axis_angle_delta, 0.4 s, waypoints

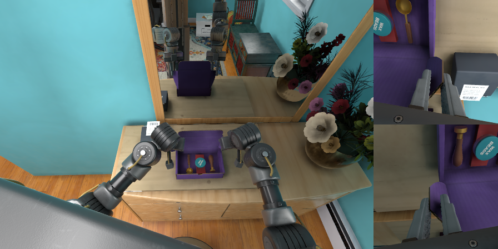R 575 -34 901, 37 16 -92, -47 88 -4, 16. L 501 197 902, 39 8 -92, -13 99 3, 16. Base. Head 16 52. Camera 122 21 1583, 59 17 -79, 28 -96 0

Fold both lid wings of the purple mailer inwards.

right position: -0.7 0.5 0.0; rotation: 0.40 0.02 -0.92 10.4; gripper: 1.5
left position: -0.3 -0.7 0.0; rotation: -0.32 -0.17 0.93 10.5; gripper: 1.6
base: 0.0 0.0 0.0
